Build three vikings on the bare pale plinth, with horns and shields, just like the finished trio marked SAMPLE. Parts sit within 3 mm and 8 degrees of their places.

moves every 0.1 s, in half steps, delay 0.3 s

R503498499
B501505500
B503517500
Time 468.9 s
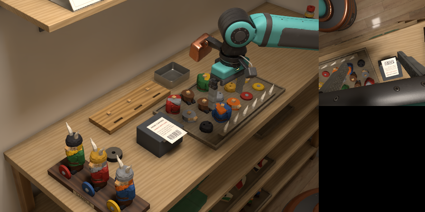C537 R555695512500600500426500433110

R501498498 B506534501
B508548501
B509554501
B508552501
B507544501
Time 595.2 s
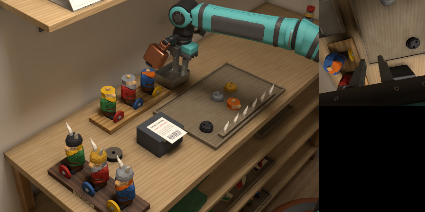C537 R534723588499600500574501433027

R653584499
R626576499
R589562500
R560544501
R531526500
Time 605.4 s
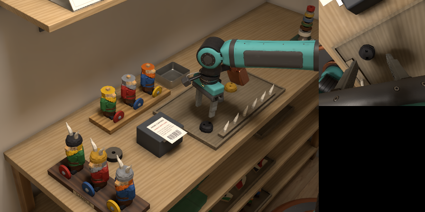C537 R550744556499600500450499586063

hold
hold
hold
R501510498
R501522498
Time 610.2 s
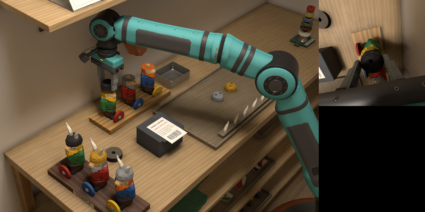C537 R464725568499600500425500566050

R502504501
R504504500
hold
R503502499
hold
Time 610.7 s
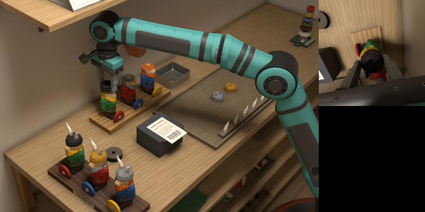C537 R464726568499600500425500566050

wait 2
R503500499
R504504500
R504506500
R504504502
R502502501
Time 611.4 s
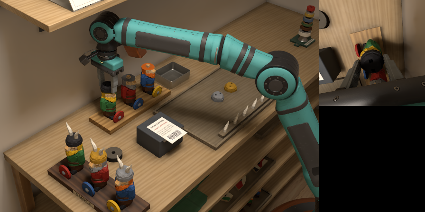C537 R464727568499600500425500566050

R502500501500500500513
hold
hold
R503496499
R504494500
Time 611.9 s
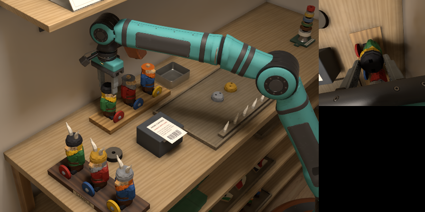C537 R464728568500600500425500566063

R509484505
R517470511502498501500
R534452526502496501500
R553442542500494500500
R578448564500494500500
R600462582500492500500
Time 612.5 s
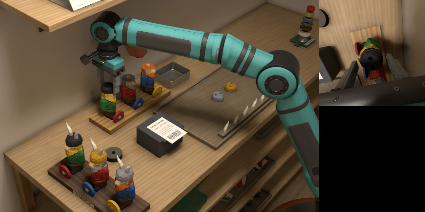C537 R466725570499600500424499565063

R625480599500490500500
R644488609500488500500
R661494612500486500500
R670498608501484498500
R675502597501482498500
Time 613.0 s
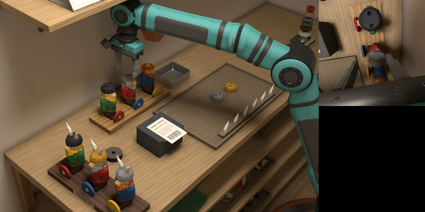C537 R485718586499600500420500560063

R680508587503482499500
R686520576503482499500
R691536565503482499500
R695556554501482498500
R697574541501484498500
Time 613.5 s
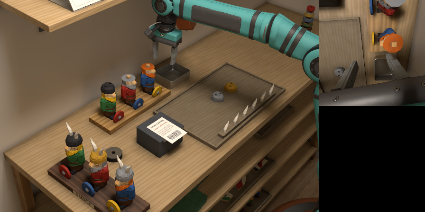C537 R520720606499600500414499550063

R693590530501486498500
R684598521501488498500
R663594515501490498500
R638582511501490498500
R606564507
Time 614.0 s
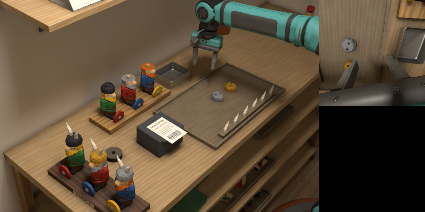C537 R559735615499600500409500541063

R579546504501494498500
R547526501
hold
hold
hold
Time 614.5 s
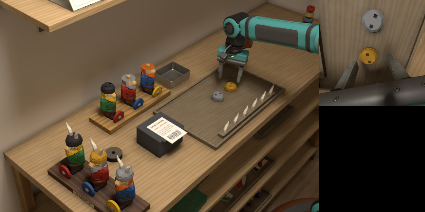C537 R580748616500600499407500536063

R501498498
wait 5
R501510498
R501522498
R501534498
R501540498
R501538498
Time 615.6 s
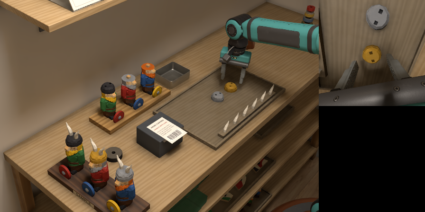C537 R581749616500600500407500536063

R502532496
R501520498
R501512498502500501500
R501506498
hold
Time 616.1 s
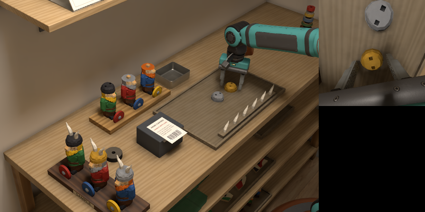C537 R581757616500600500407500536063

hold
hold
R501498498500500500480
hold
hold
hold
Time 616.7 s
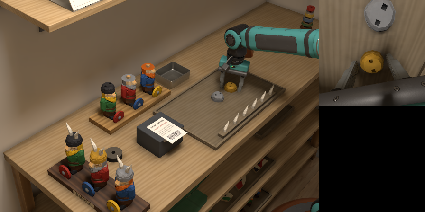C537 R581758616500600500407500536063

hold
R501498498500500500492
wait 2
R483484494500502500500
R463466488500504500500
R432440479500506500500
R404416472500508500500
R371396462500510500500
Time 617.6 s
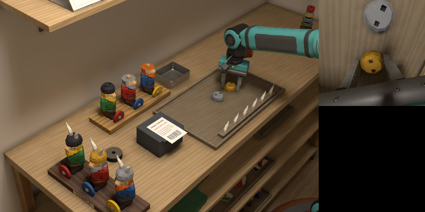C537 R579756616500600500407500536050

R346384454499514502500
R328380449499516502500
R320382445499520502500
R315396445499520502500
R313416444499522502500
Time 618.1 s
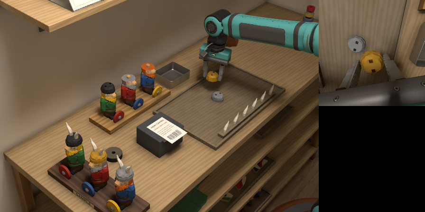C537 R554737608500600501410500544050

R315444445499522502500
R315466445499522502500
R319484447499520502500
R327494448499516502500
R346506454499514502500
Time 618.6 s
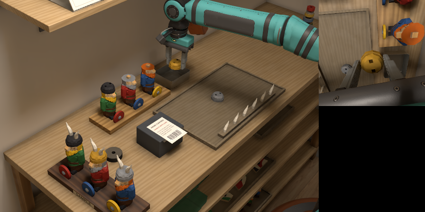C537 R516721598501600501418500557050

R370514461499512502500
R403520471
R433522482499506502500
R463516488
hold
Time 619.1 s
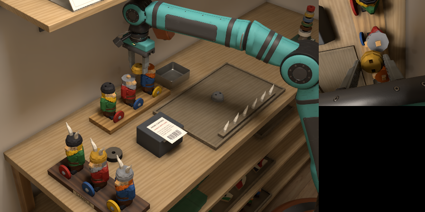C537 R485722588501600501424500565050

hold
hold
hold
hold
hold
R504496502
